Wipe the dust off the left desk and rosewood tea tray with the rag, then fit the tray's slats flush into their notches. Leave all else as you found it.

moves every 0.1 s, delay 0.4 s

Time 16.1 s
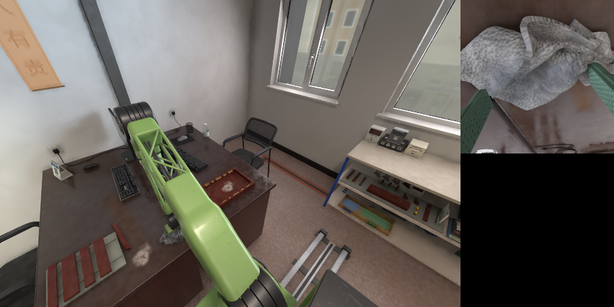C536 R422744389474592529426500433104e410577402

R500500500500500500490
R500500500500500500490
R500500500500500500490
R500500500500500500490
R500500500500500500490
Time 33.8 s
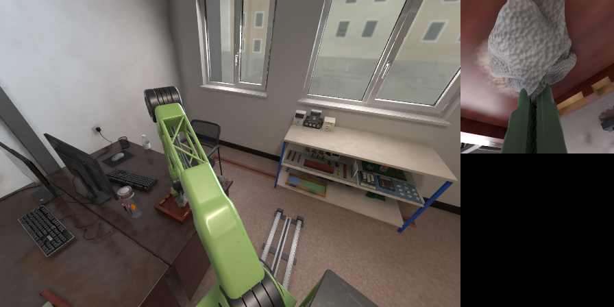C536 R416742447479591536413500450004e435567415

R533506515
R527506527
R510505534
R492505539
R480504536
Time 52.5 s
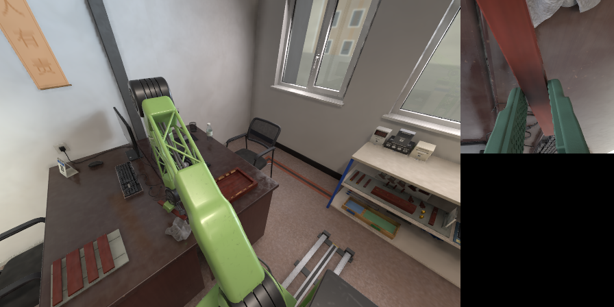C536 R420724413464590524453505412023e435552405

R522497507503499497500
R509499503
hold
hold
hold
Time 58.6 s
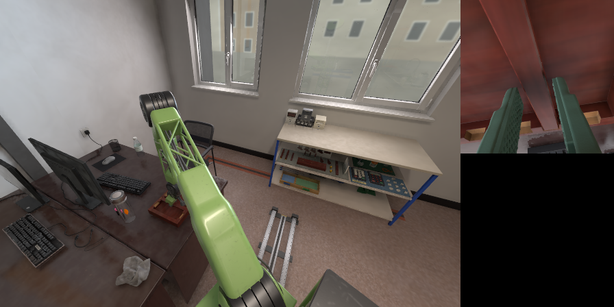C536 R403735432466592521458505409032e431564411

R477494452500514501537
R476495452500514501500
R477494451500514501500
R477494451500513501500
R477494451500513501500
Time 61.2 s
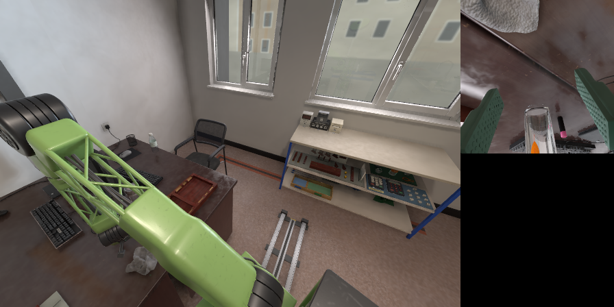C536 R373724367480591537412500452076e384551344

B500500576
B500500572
B500500566
B500500558
B500500549
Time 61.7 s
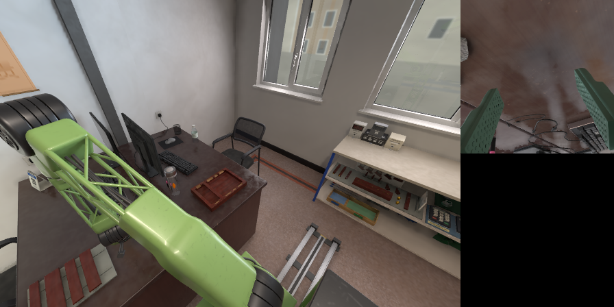C536 R374724367480591537412500452076e384551344

B500500538
B500500526
B500500512
hold
hold
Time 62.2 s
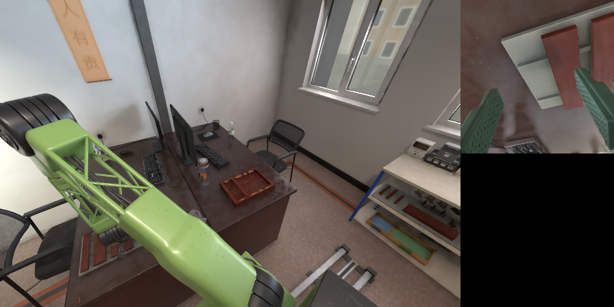C536 R374724367480591538412500452076e383551343

R493506513500500500481 B500500500
R486513527
R482518537
R481518539
R480519541
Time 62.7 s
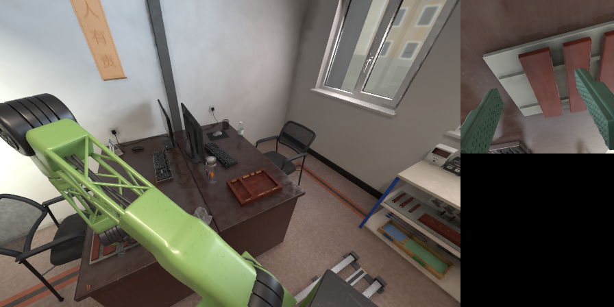C536 R372725369480590538412500452076e383552346

R480519540
R484515533
R488510524
R494506513
R498502505
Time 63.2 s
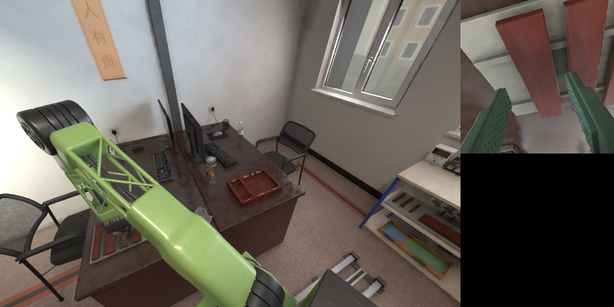C536 R362735389480591537412500452057e384563360

hold
hold
R498509502
R497517503
R498521503
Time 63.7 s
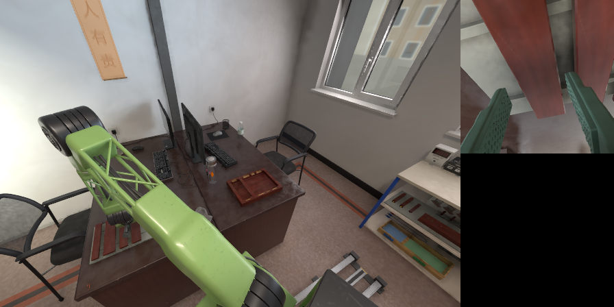C536 R359738396480591537412500452057e385566364

R500517501
R500510501
hold
R500500500
R500499499499500500481
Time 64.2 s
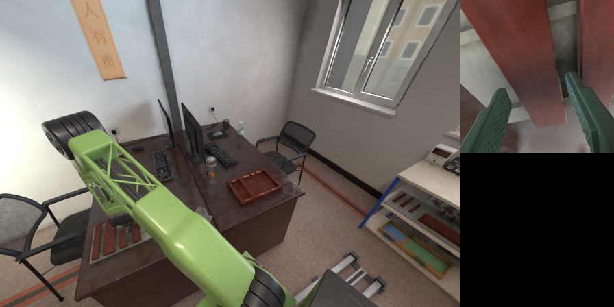C536 R358745397480591537412500452057e382573366

hold
hold
hold
hold
hold
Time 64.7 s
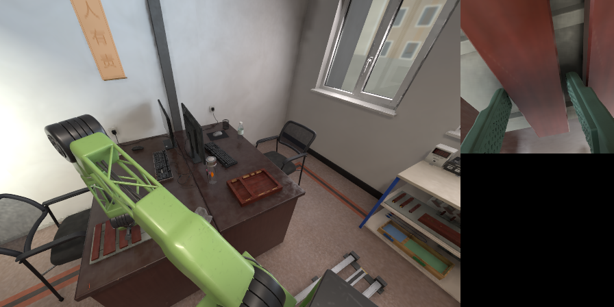C536 R358746397480591537412500452052e382574367

R500498500
R501485500
R503471501500499500500
R511467505500495500500
R521472510500491500500
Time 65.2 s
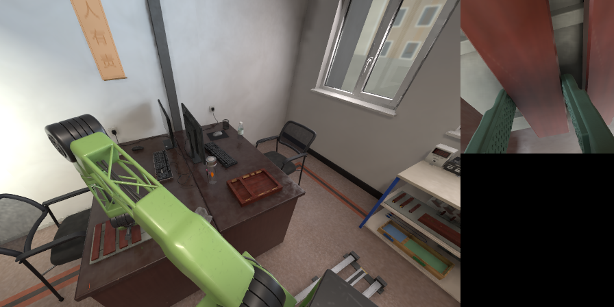C536 R358746397480591537412500452047e382574367

R532479516500487500500
R539484518500483500500
R542488519500482500500
R542489519500482500500
R542488518500482500500
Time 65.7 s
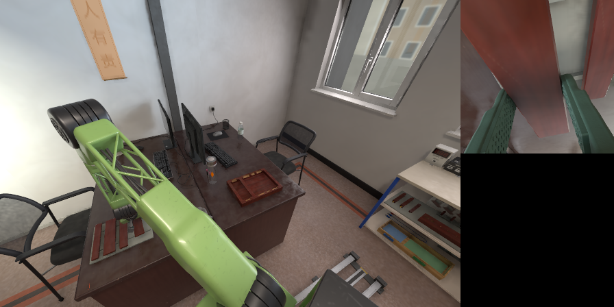C536 R366732401476591534419500442047e394560371

R542488518500482500500
R543489518500482500500
R542488519500482500500
R543488519499482500500
R543488518499482500500
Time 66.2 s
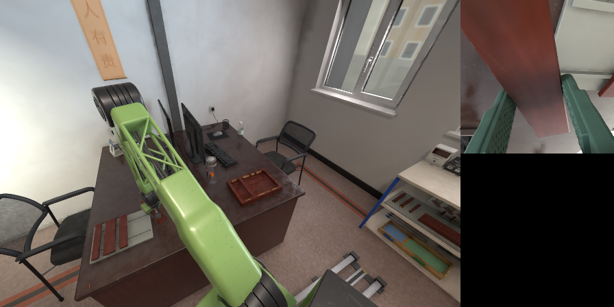C536 R389726411465591524443500418047e416553390

R541489517500483500500
R539489516500484500500
R531491513500487500500
R522494509500490500500
R511497504
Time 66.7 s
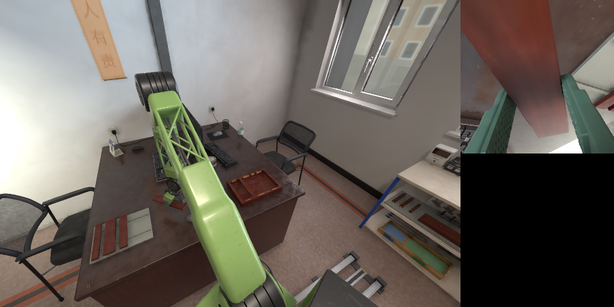C536 R412719421459591511473500404047e442547405

hold
hold
hold
hold
hold
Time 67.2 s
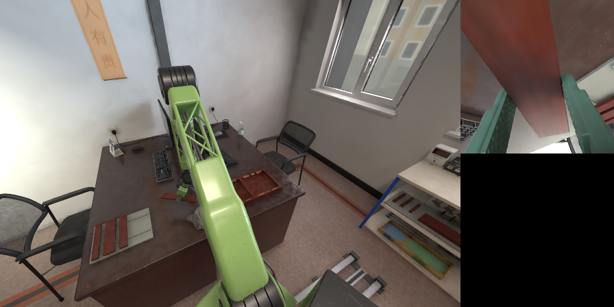C536 R422716426458591505488500401047e454544410

R499500500
hold
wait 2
B500500498
B500500492
B500500482
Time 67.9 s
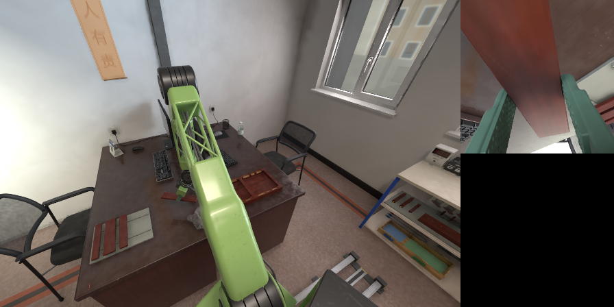C536 R421717426458591505488500401047e454544410

B500500471
B500500461
B500500453
B500500445
B500500438
B500500431
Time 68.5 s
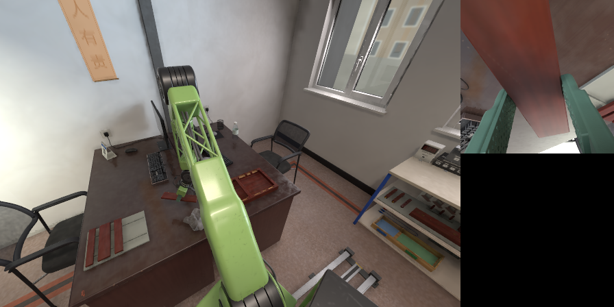C536 R422717426458591505488500401047e457544411

B500500426
B500500423
B500500421
B500500419
B500500419
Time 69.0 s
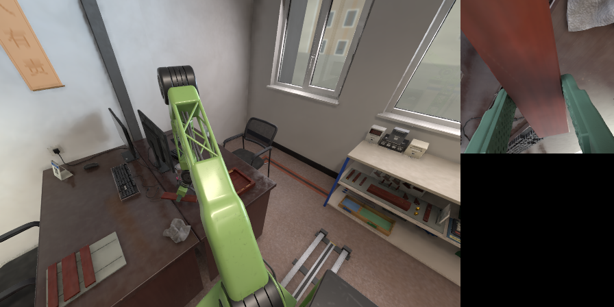C536 R422717426458591505488500401047e458544412

B500500420
B500500423
B500500426
B500500431
B500500437
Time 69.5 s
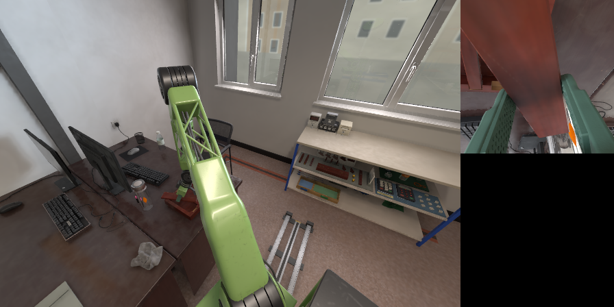C536 R422717426458591505488500401047e454544410

B500500444
B500500452
B500500461
B500500470
B500500480
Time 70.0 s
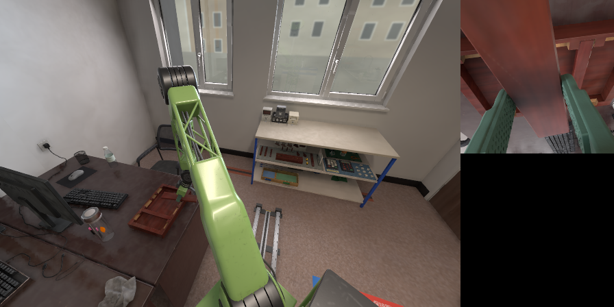C536 R421717426458591505488500401047e454544410

B500500490
hold
hold
hold
hold
